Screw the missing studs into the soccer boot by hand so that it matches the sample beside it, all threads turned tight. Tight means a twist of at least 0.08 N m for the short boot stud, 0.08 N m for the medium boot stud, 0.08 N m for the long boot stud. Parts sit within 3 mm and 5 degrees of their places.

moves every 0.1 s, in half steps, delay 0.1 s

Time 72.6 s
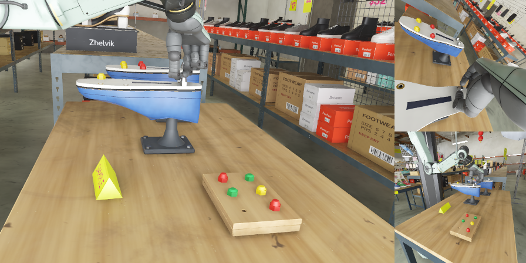C517 R493534465500600500538500593007t522538629i524575631m508552589r487548579e405499421

R498500500498508500500t500503500i501494500
R498500500500534500500t500499500i500498499
R498502498500560500500t501503498i501495497m500500498r500500498
R498500498500570498500t501508496i501492495m500500496r500500496
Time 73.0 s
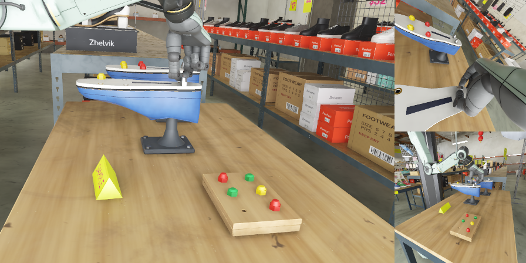C517 R494534465499600500549501587003t522540629i525570632m508553589r487548579e402500421

R498500498500570498500t501509496i501491495
R496500498500568500500t502510496i502489495m500500496r500500496
R496500498498566500500m500500496r500500497
R496500500498566498500m500500496r500500497
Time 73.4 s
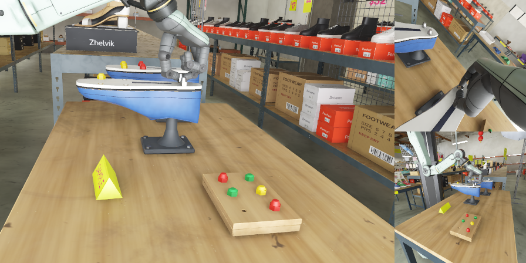C517 R493534464499600500586501550002t522540628i524570631m508553585r487548575e392503422

R496500500500566498500m500500496r500501497
R496500500500566500500
R498500502498566500500m500500497r500501497
R498502502498568500500i501489494m500500497r500501497
